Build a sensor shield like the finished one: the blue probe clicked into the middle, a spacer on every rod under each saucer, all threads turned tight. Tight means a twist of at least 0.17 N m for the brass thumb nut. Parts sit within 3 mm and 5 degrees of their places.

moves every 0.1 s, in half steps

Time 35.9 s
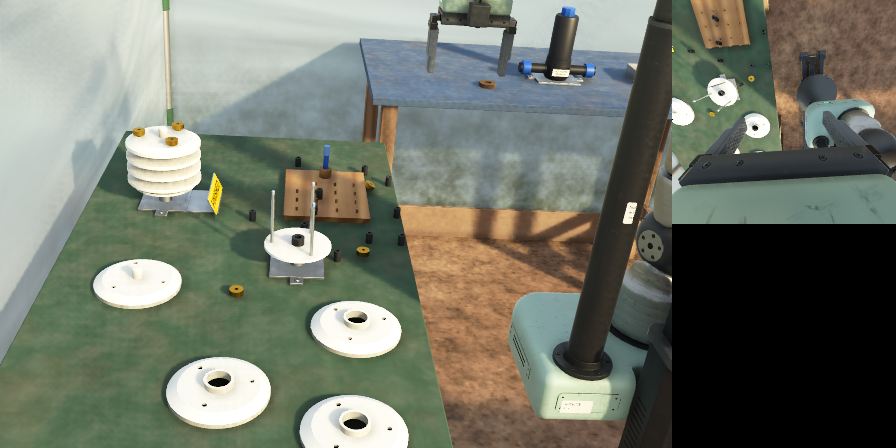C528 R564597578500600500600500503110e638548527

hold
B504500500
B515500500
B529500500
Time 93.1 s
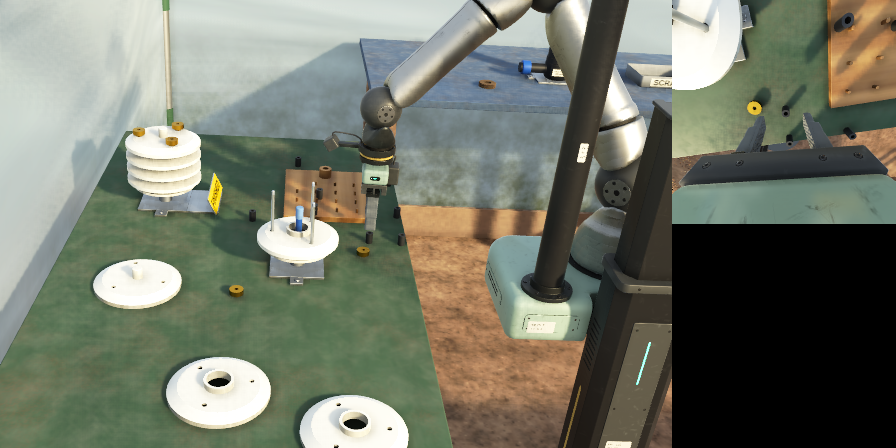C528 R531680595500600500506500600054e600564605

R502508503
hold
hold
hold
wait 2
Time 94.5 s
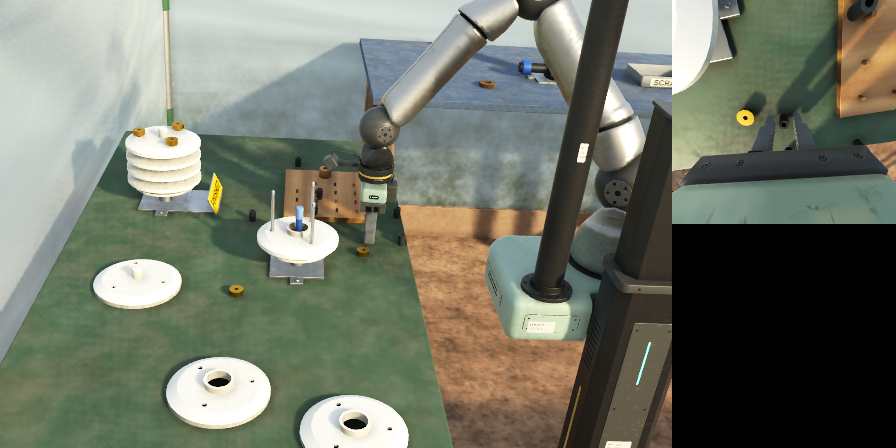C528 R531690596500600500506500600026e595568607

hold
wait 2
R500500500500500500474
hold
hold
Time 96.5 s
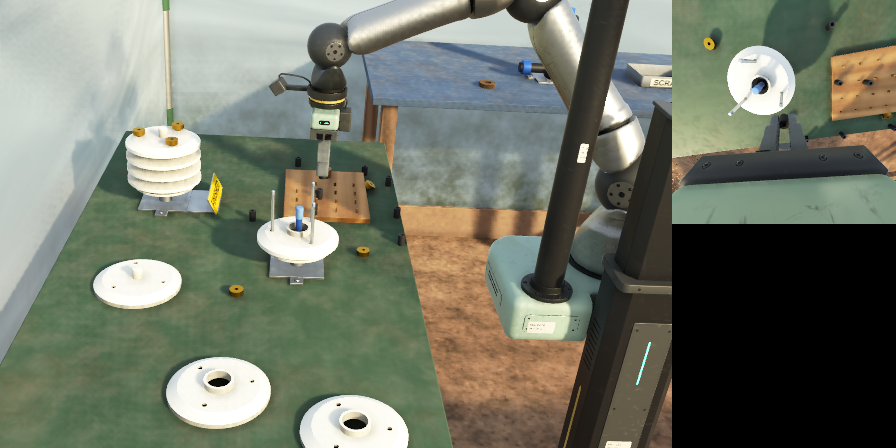C528 R503648581500600500505500600012e592567599

R400466447500498500500
R409484451
R424506461
R455526478
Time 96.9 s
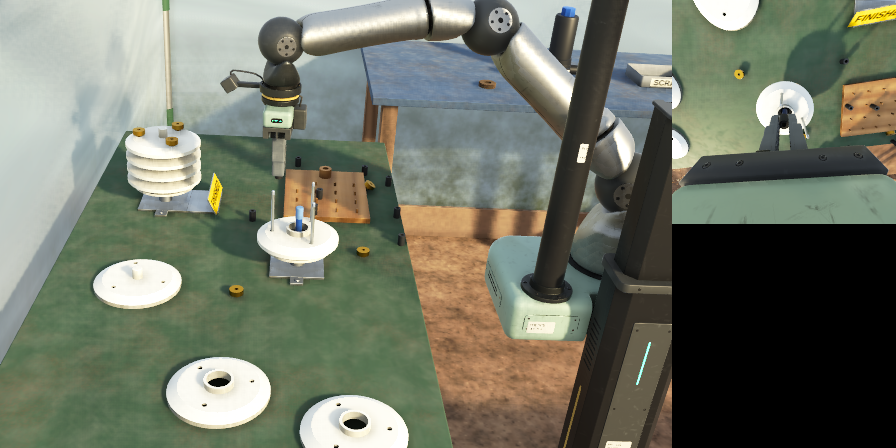C528 R485646571501600500504500600012e574580592

R482534492
R497522499
hold
hold
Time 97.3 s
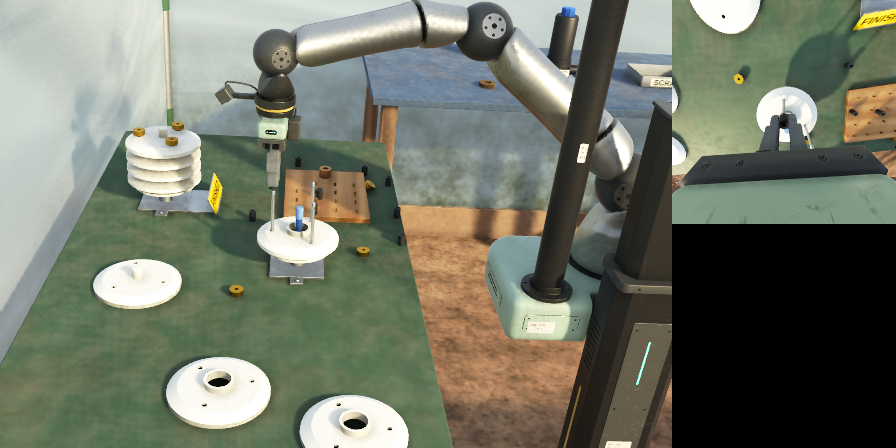C528 R484650571500600500504500600012e572583592

hold
hold
R500504500
R499508498
R500510500
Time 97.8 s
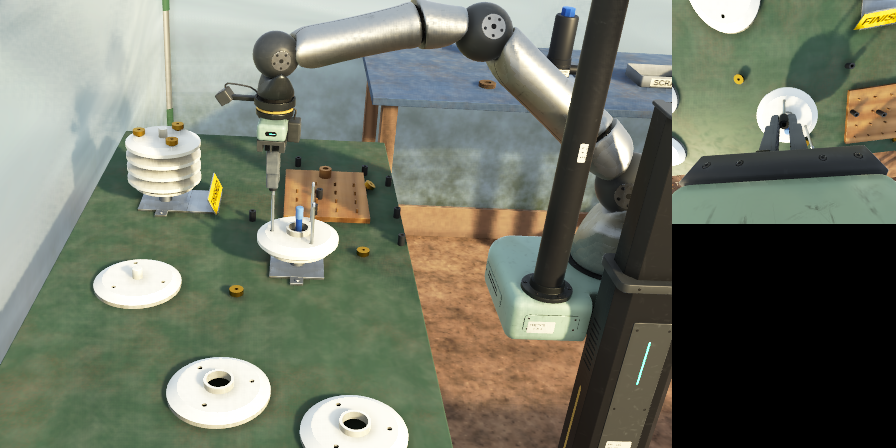C528 R484651571500600500504500600012e572583592

R500510500
R500512500
R500512500
R500510500
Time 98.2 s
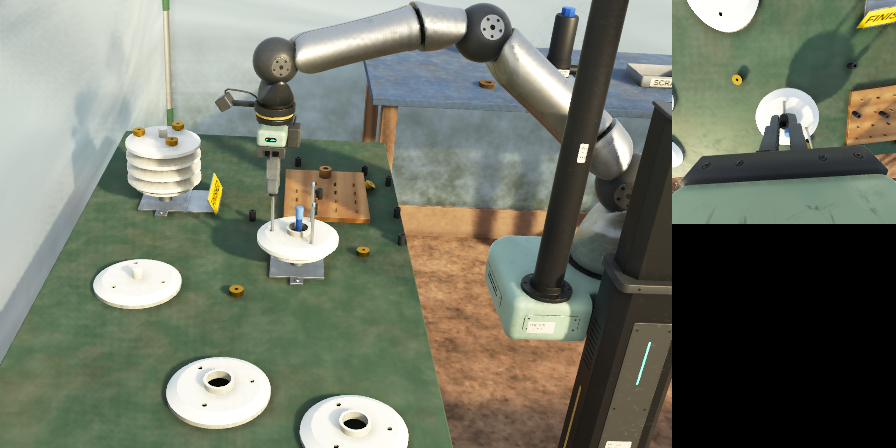C528 R484654571500600500504500600012e571584592

R500506500
hold
hold
R500524500
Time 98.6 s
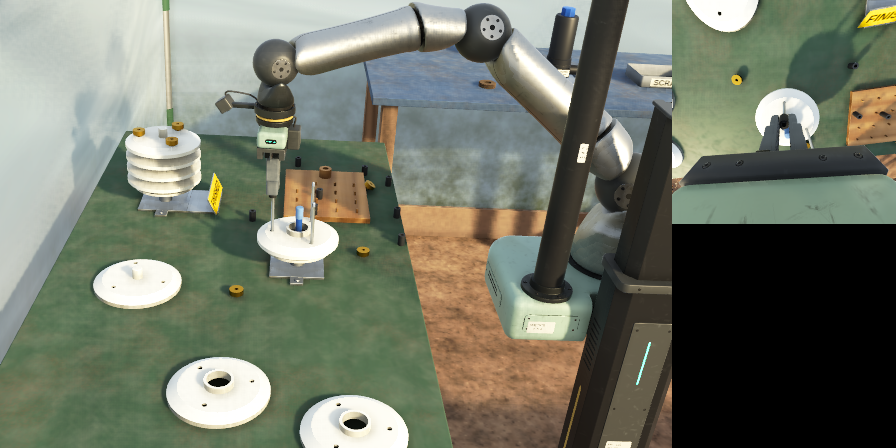C528 R484655571500600500504500600012e571584592

R500550500
R500562500
R500560500
R500552500
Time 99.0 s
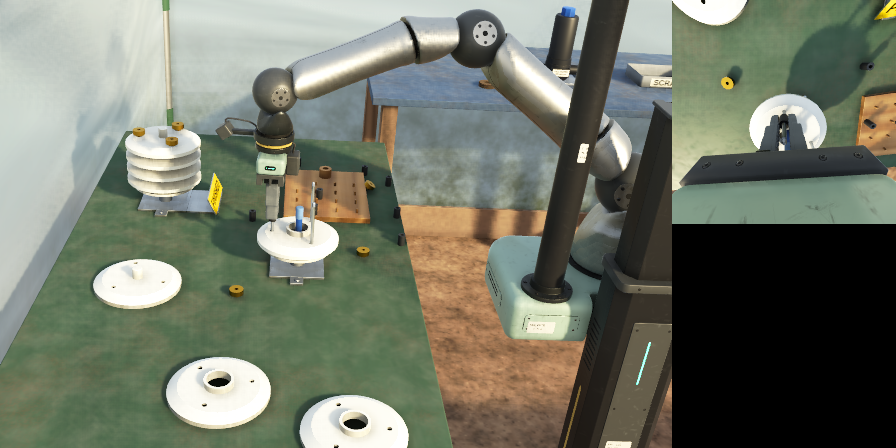C528 R484668571500600500504500600012e569587593

R500540500
R500522500
hold
R500500500
hold
R500500500500500500514
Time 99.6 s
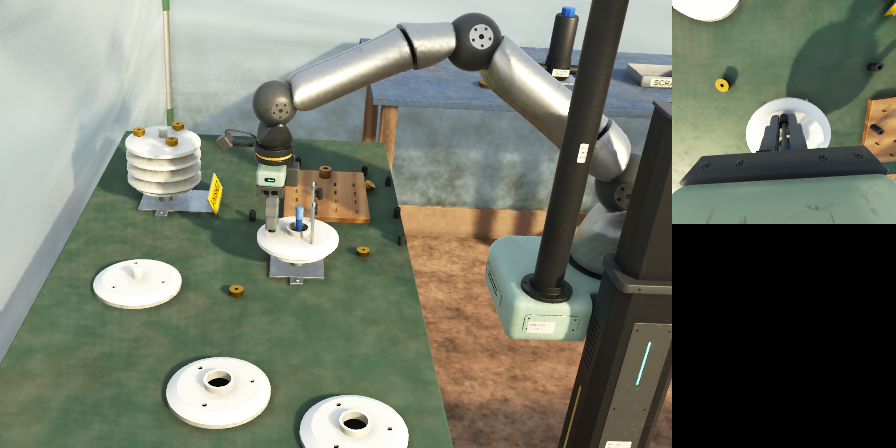C528 R484672571500600500504500600012e568588594

hold
hold
hold
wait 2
R500480500
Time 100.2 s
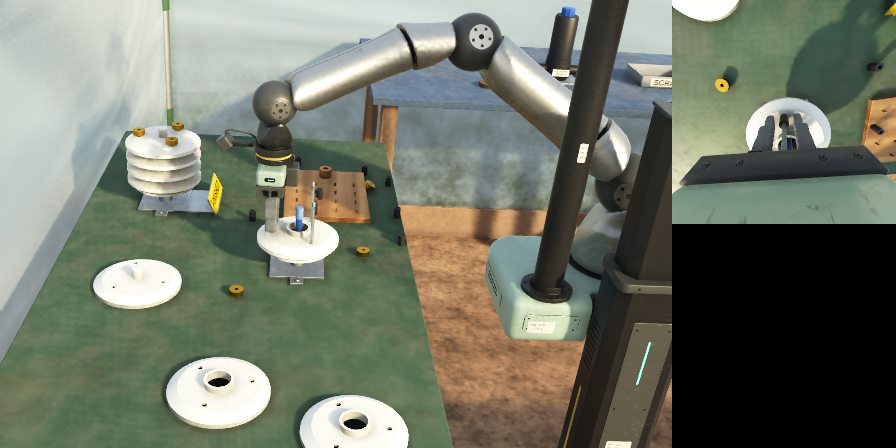C528 R484672571500600500504500600026e568588594

R500456500
R500428500e514482501
R501414502
R503406510500494500500
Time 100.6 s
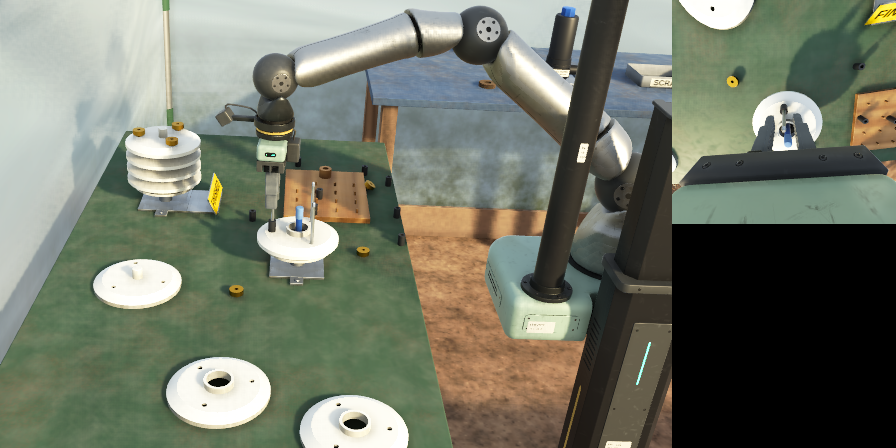C528 R484658571500600500504500600026e571584593

R508416518500484500500
R520456546500468500500
R530502573500454500500
R534534587500440500500
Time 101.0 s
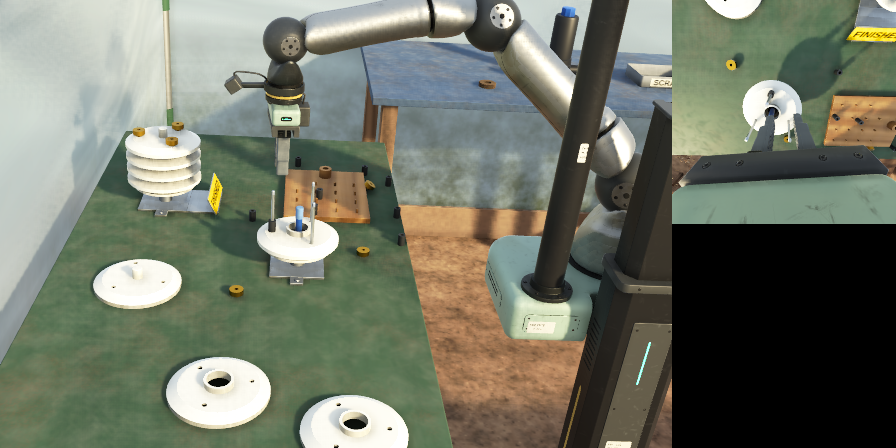C528 R488648580500600500481500598026e577579599

R535554586502432499500
R533562582500428500500
R532562581500428500500
R533564582500428500500e523520568
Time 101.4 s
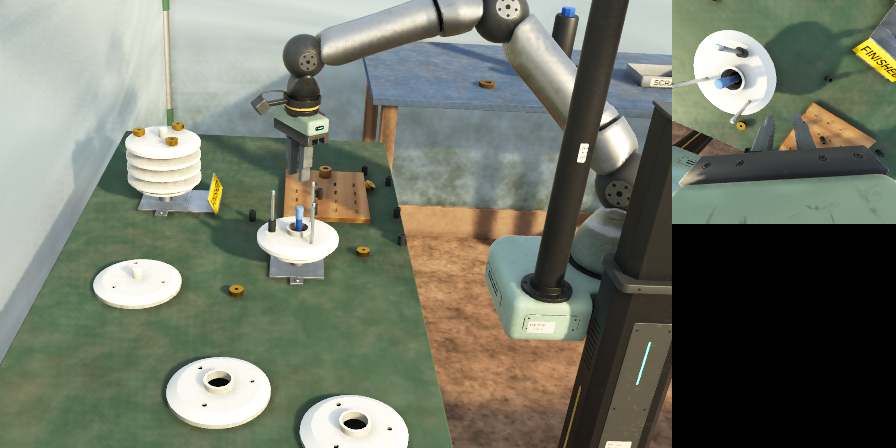C528 R496660599500600500434500575026e583580612

R532564581500430500500e523526568
R530558575500440500500e521524560
R526552561502454499500
R516542539500470500500
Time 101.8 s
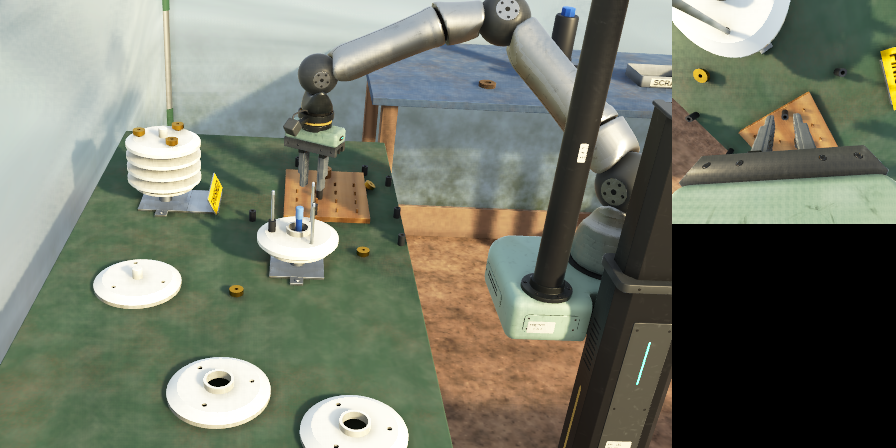C528 R502672614500600500409500542026e587585625

R508532521500484500500
R504518507
R501508502500498500500
hold
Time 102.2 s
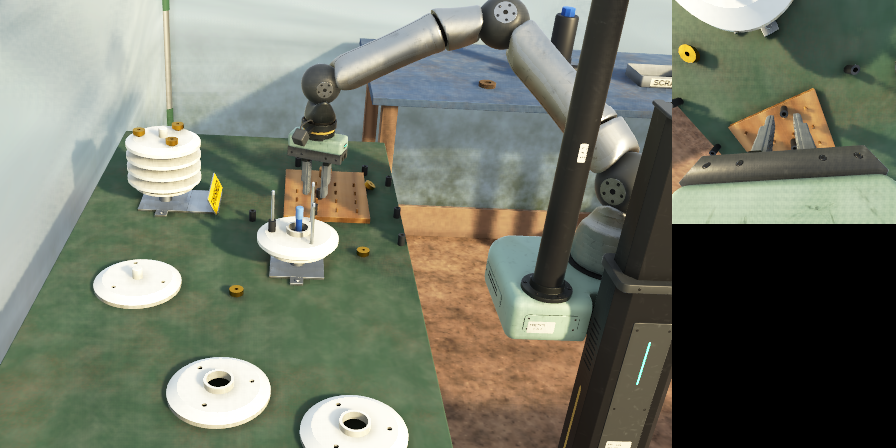C528 R503678618500600500405500531026e587587628

hold
hold
hold
hold
R500512500
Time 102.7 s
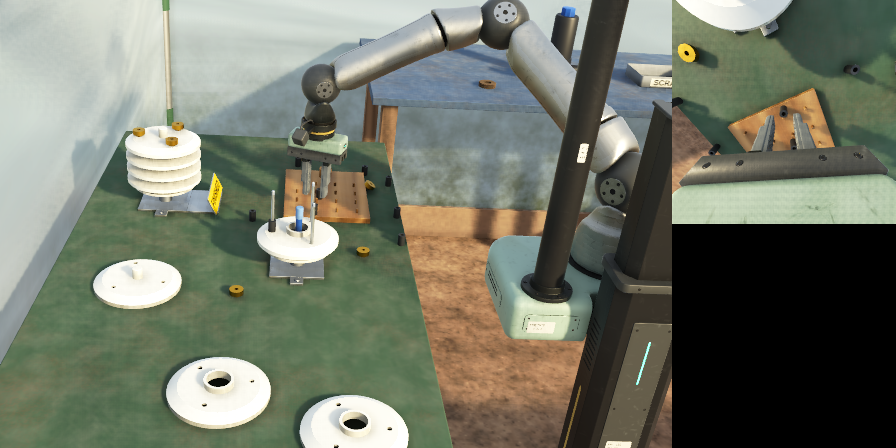C528 R503678618500600500405500531026e587587628

R499524498
R499532498
R500532500
R500528500
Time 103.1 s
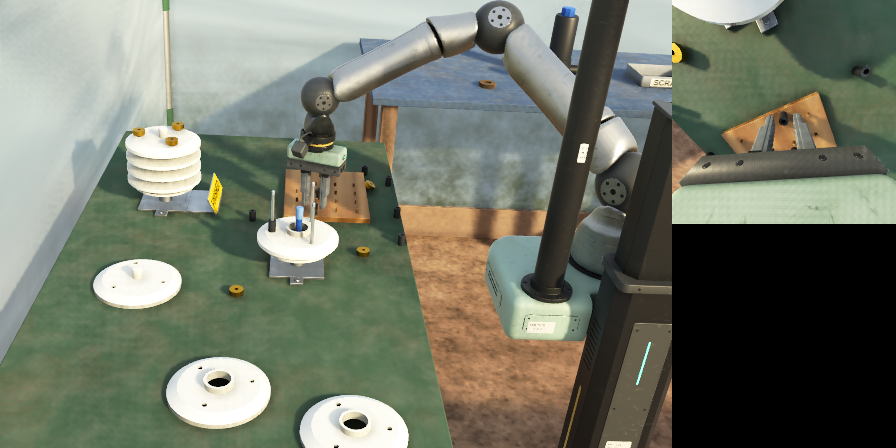C528 R503684618500600500405500531026e586590628

R500520500
hold
hold
hold
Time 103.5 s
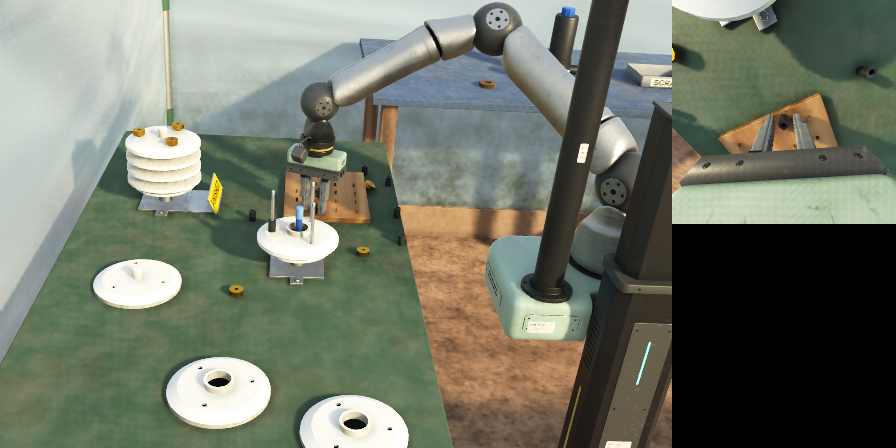C528 R503687618500600500405500531026e585591629

R500500500500500500474
hold
hold
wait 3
R500478500
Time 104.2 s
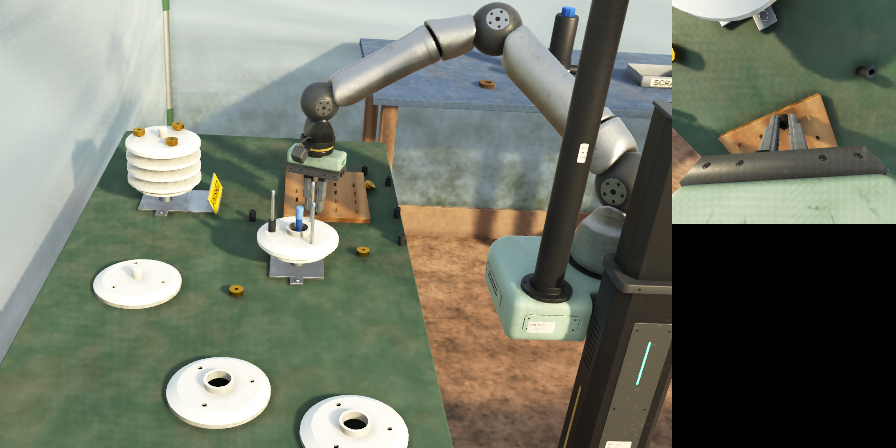C528 R503687618500600500405500531013e585591629

R500452496500504500500
R500428484500518500500
R500414468502536499500
R497408442502554499500
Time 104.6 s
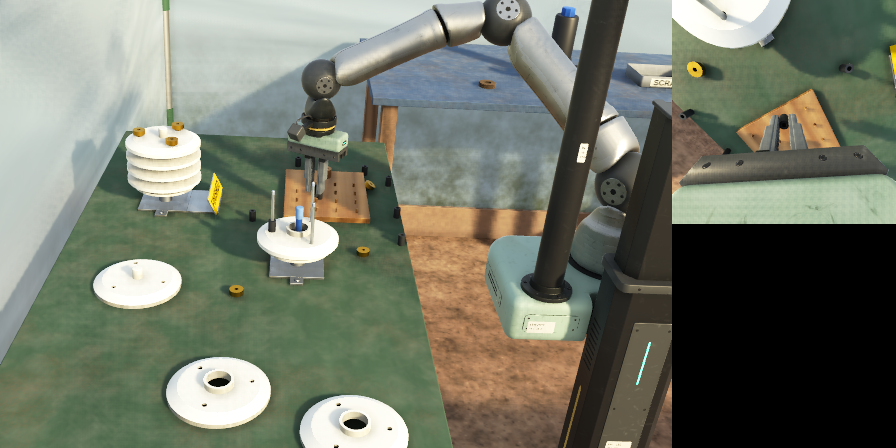C528 R503675615500600500409500540013e588583624

R495414420500566500500
R497424407500572500500e502460439
R497432403500572500500
R495442408497562499500
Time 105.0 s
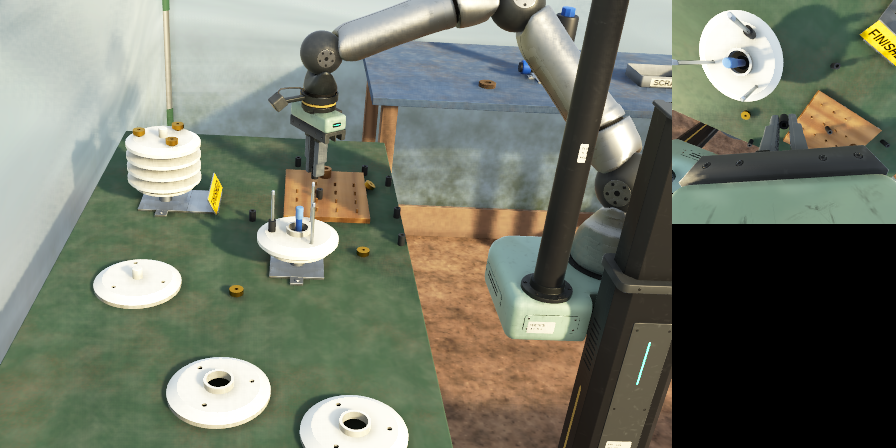C528 R502655595500600501445499583013e589574610

R496454421497550499500
R500480447500534500500
R498504469500518500500
R499510487
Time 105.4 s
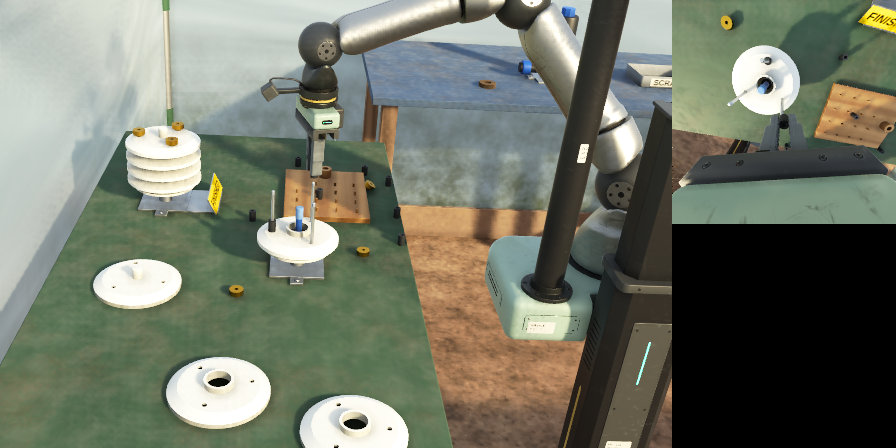C528 R502650582500600500470500595013e588571602

hold
hold
hold
hold
R500504500
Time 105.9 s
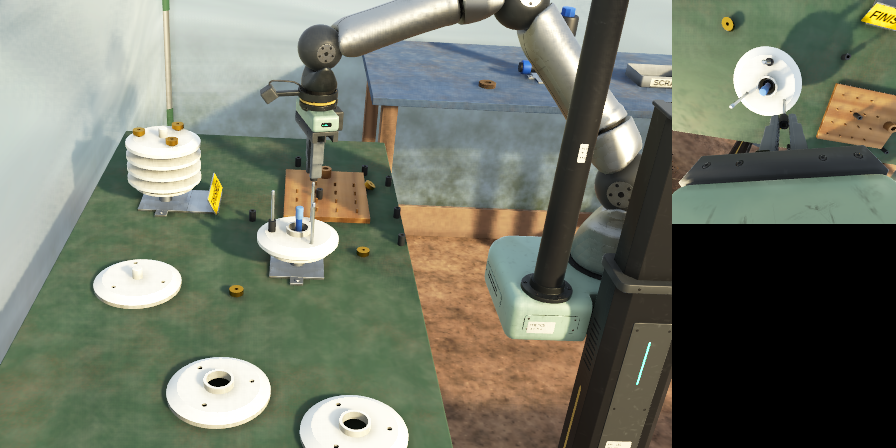C528 R502650581500600500470500595013e588571602

R498508501
R500512500
R500512500
R500512500
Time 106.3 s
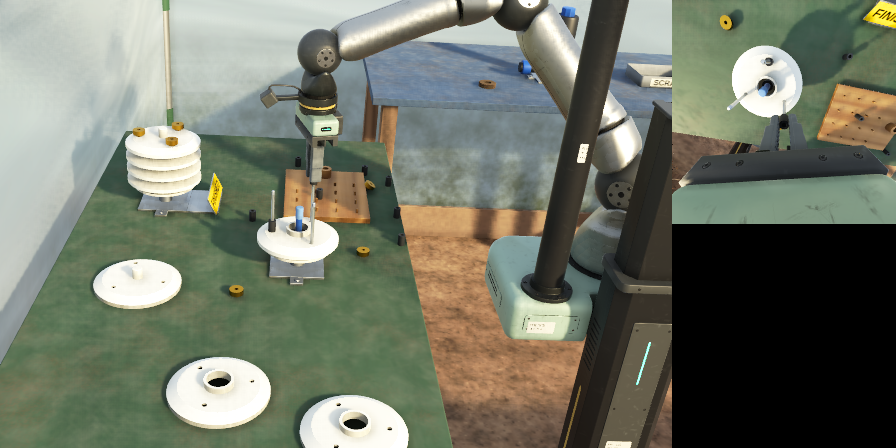C528 R502652581500600500470500595013e587572602

R500510500
R500510500
hold
hold
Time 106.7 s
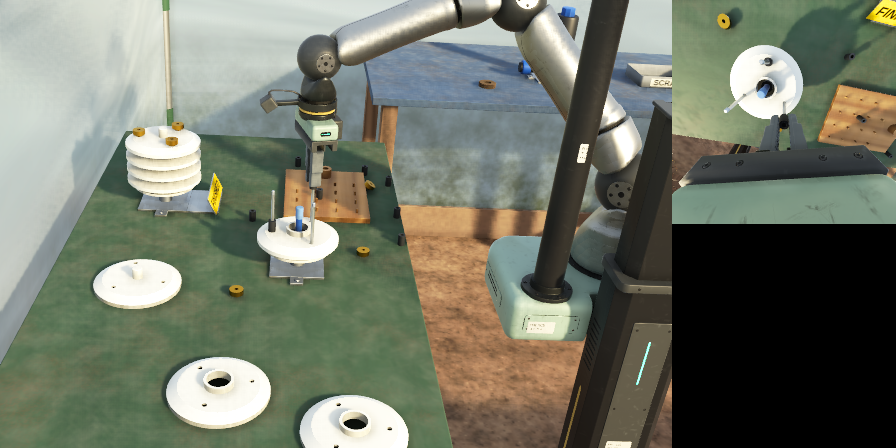C528 R502654581500600500470500595013e587572603

R500500500
hold
R500504500
R500524500
R500548500
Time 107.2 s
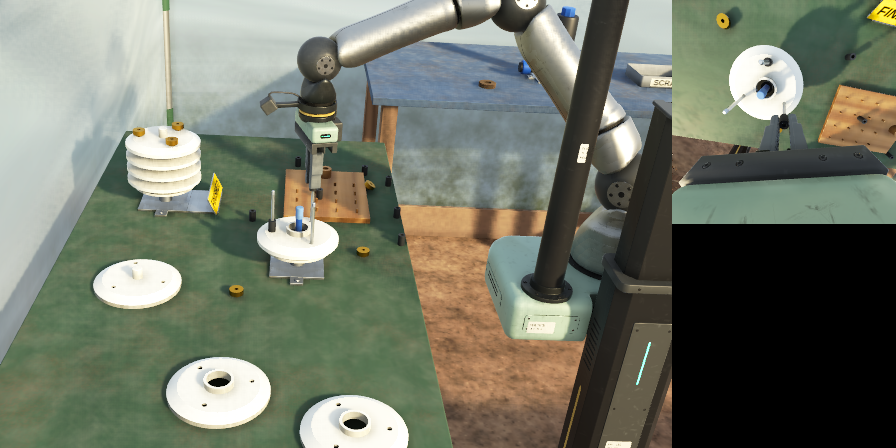C528 R502656581500600500470500595013e586573603

R500560500
R500560500
R500552500
R500540500
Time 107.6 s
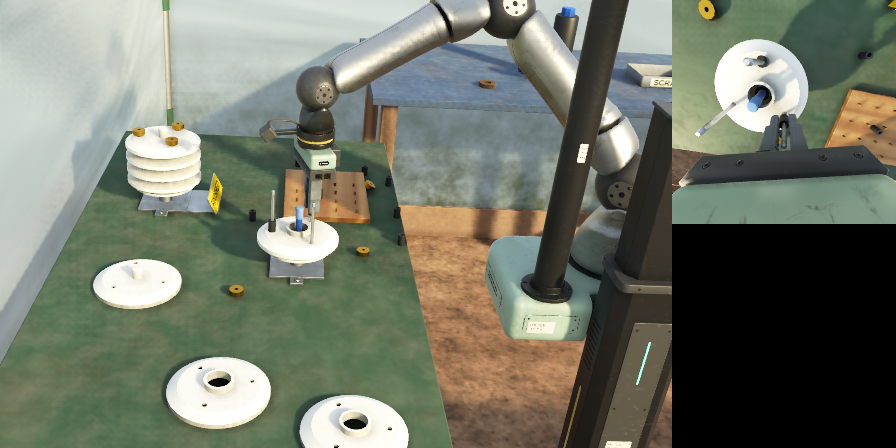C528 R502669582500600500470500595013e583576604

R500522500
hold
hold
R500500500500500500513
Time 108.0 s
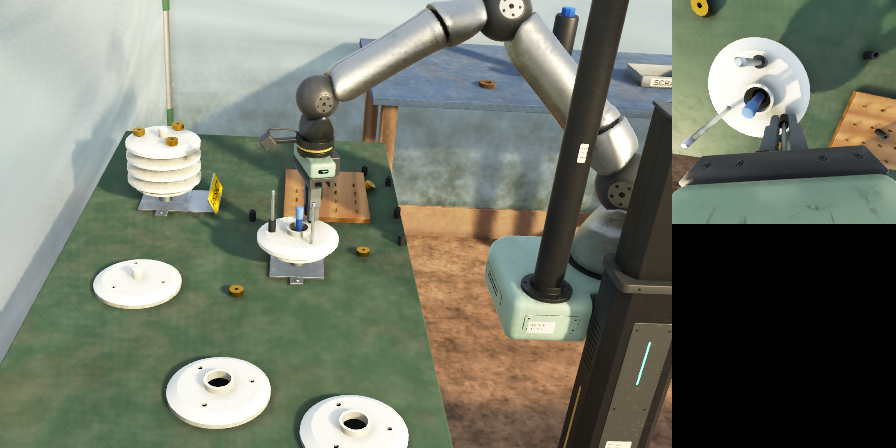C528 R502672582500600500470500595013e582577604

hold
hold
hold
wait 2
R500478500
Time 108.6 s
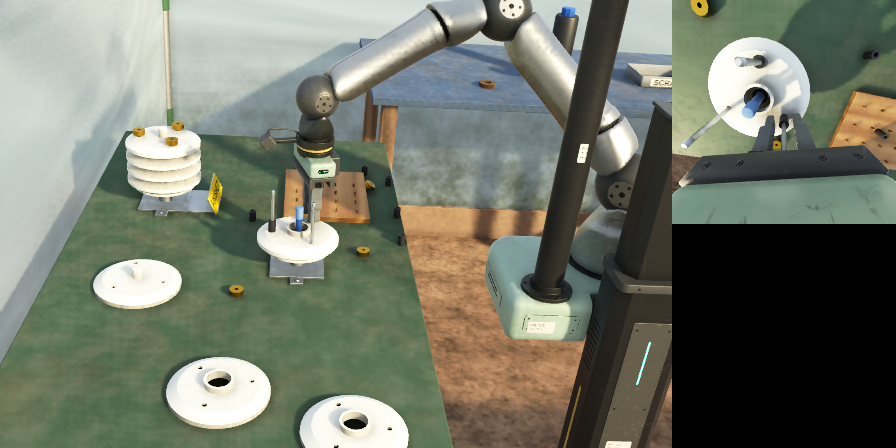C528 R502671582500600500470500595026e582577604

R500450500
R500422500
R498406501
R492406509500502500500
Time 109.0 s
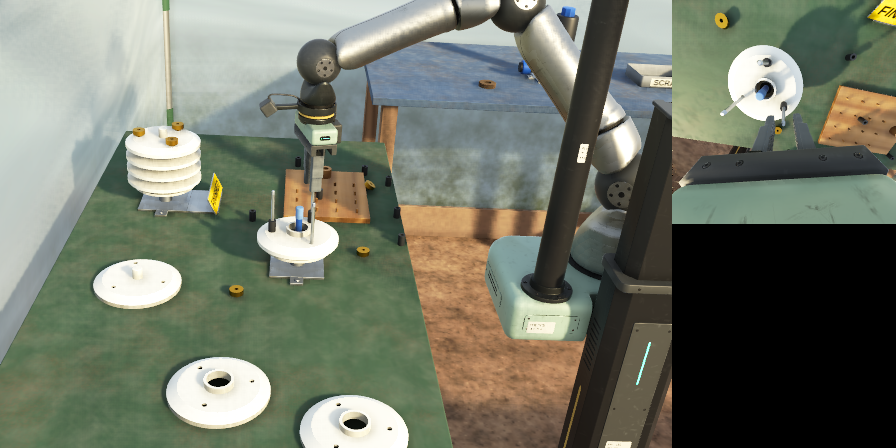C528 R502653582500600500470500595026e586572602

R481426523500506500500
R459480545500512500500
R440532560500518500500
R434566566500522500500
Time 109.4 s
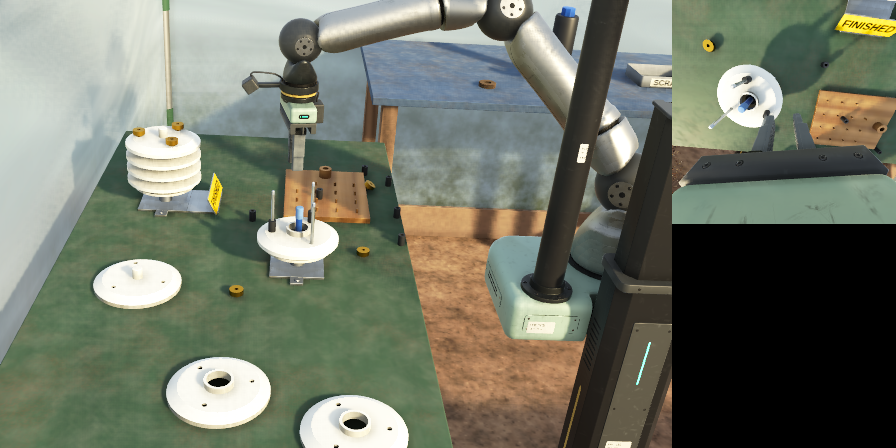C528 R491652592500600500480500598026e582577604

R437578566500524500500
R438584568500526500500
R437586566500524500500
R444578560501520502500
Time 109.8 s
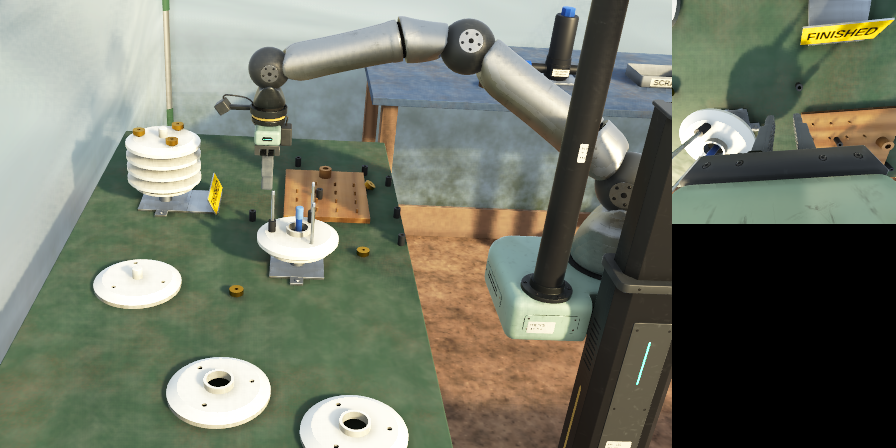C528 R480668605500600499496501600026e569594607

R453568550501516502500
R469554534501512502500
R482540517
R492520507
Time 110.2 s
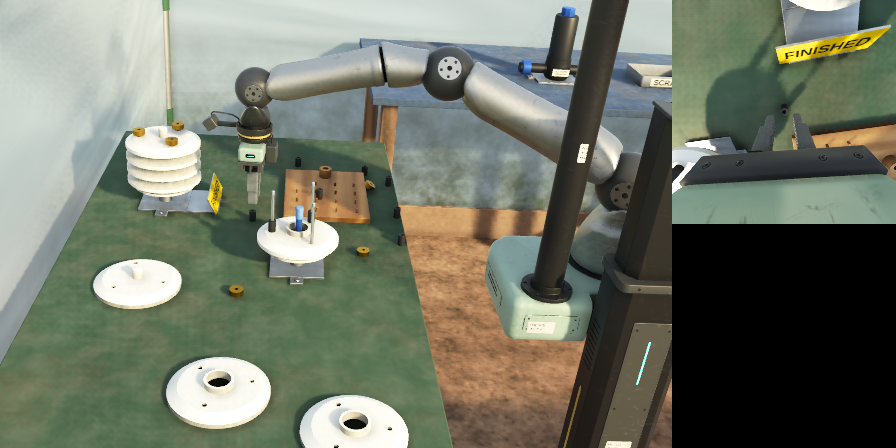C528 R472680613500600500505500600026e562607607

R498508501
hold
R500500500
R498500501500502500500
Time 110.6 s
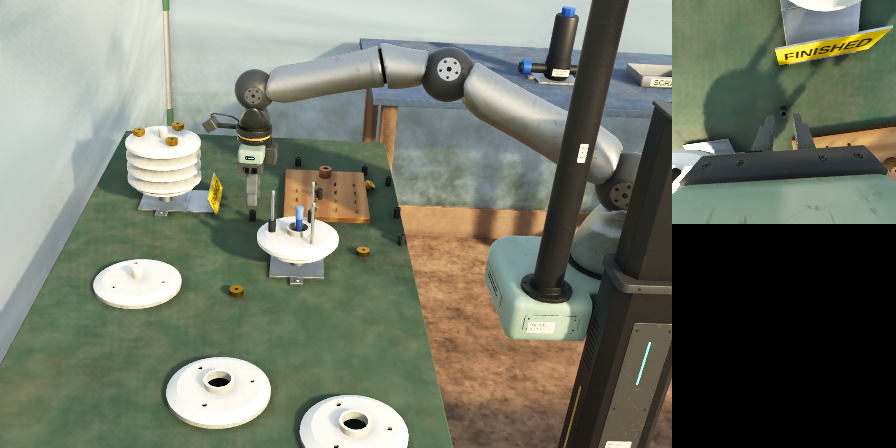C528 R472681613500600500505500600026e561608608

R500500500
hold
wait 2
R500510500
R502522499
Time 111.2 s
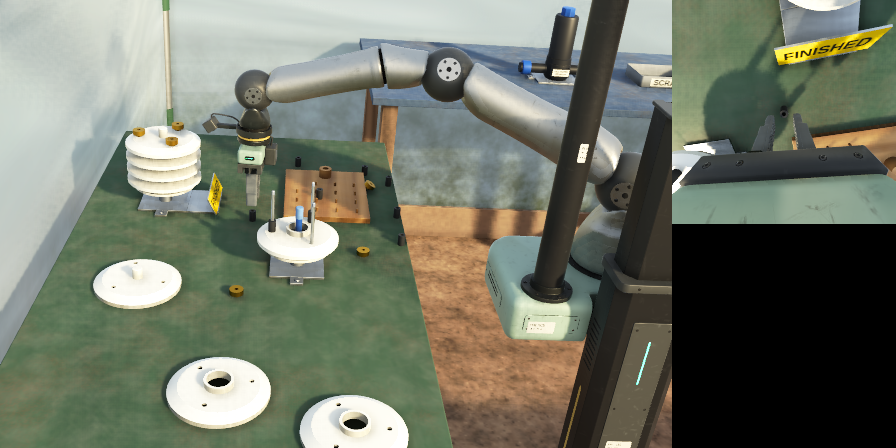C528 R472682613500600500506500600026e561608608

R500532500e496516509
R500534500
R499530498
R501518497
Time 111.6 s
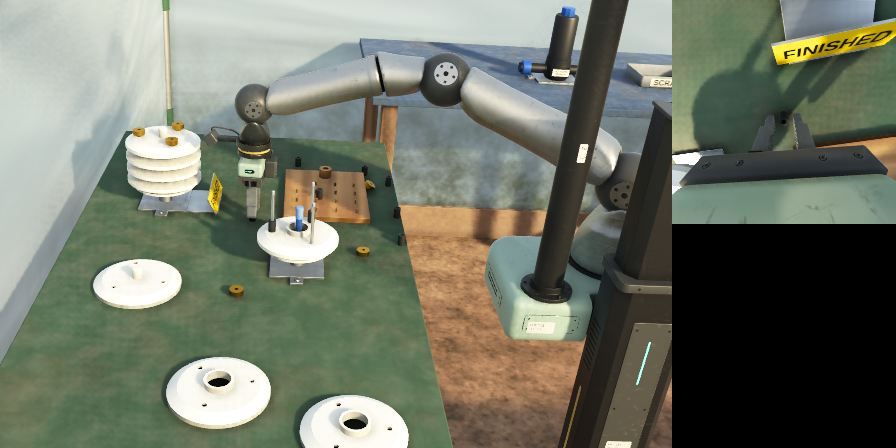C528 R472688613500600500506500600026e561611609

R500510500
hold
hold
hold
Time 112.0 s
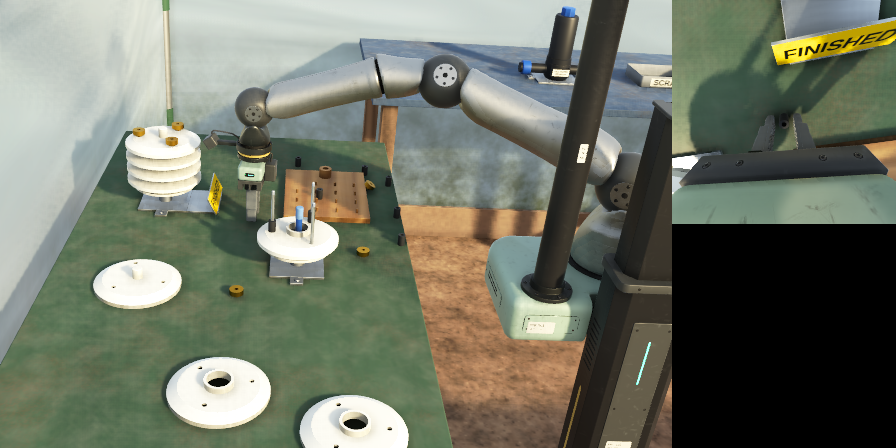C528 R472690613500600500506500600026e561611609

R500500500500500500474
hold
hold
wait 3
R503482494
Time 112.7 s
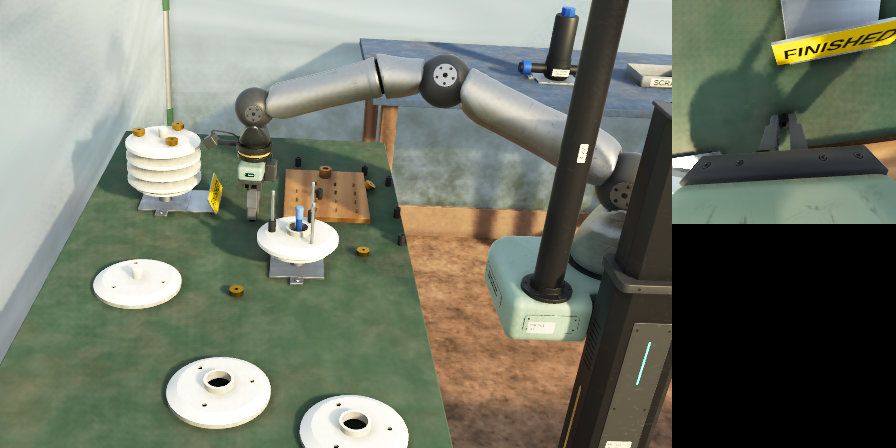C528 R472690613500600500506500600013e561611609

R508462486
R520448467500502500500
R532446447500504500500
R539442431500506500500
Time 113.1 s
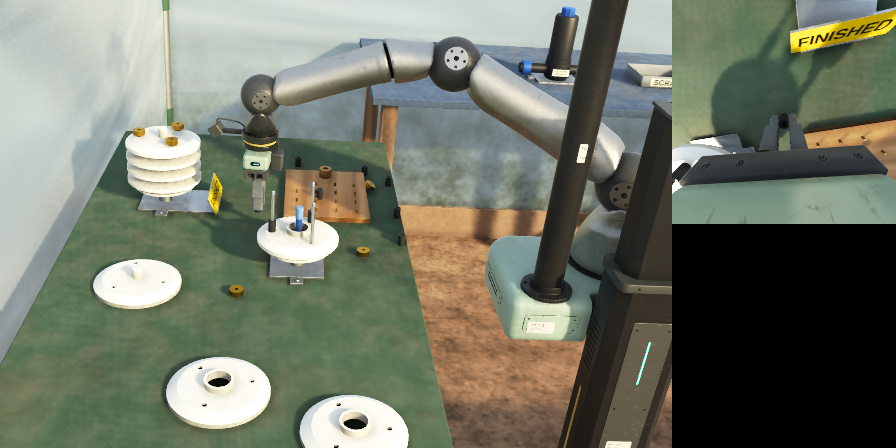C528 R476680606499600500507500600013e565600607

R545442421499508498500
R547440417499508498500
R550440418499508498500
R548440419499508498500
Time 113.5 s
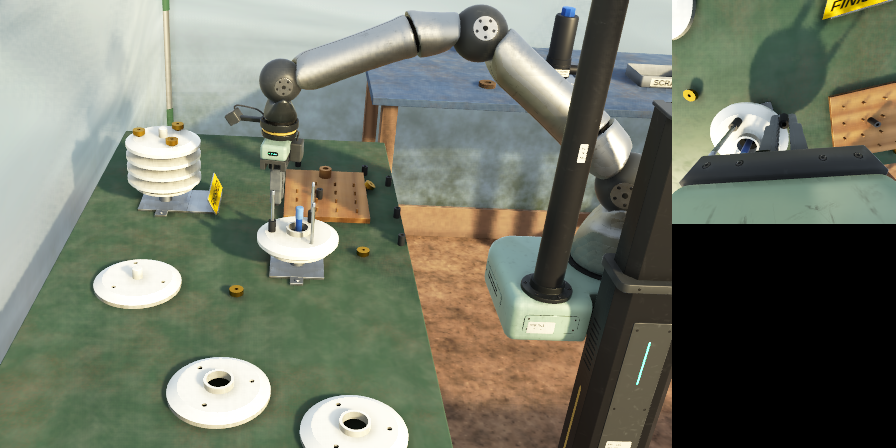C528 R485668590499600500513500599013e573585601

R546440420500508500500
R548442419500508500500
R546442420499506498500e534458471
R541450430499504498500e530468476
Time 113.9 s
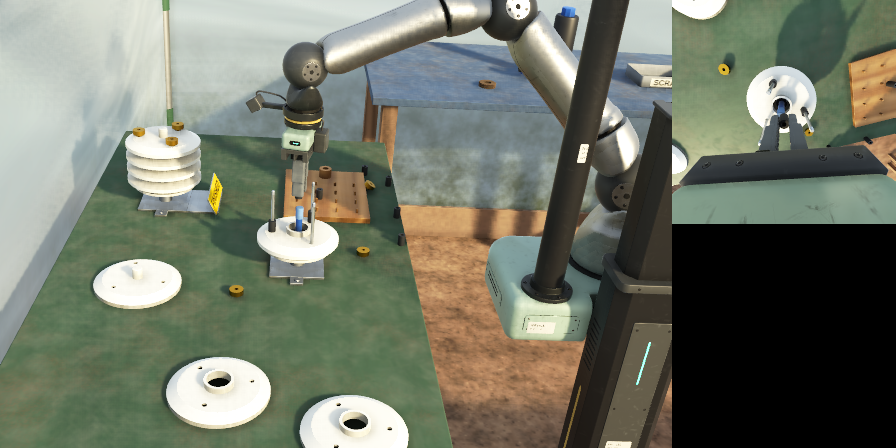C528 R496655573499600500519500598013e582573594

R535464441500504500500e524474477
R524486458500504500500
R513506479
R505510493
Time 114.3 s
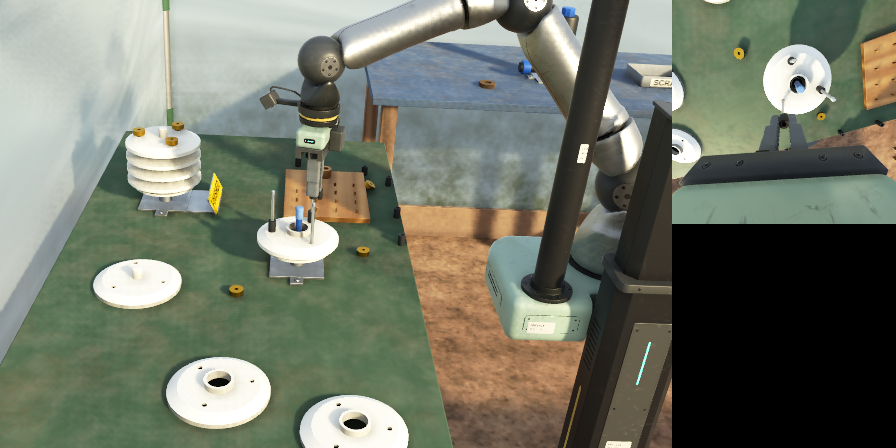C528 R502649561500600500522500598013e586569590

hold
hold
hold
R500502500
R500506500
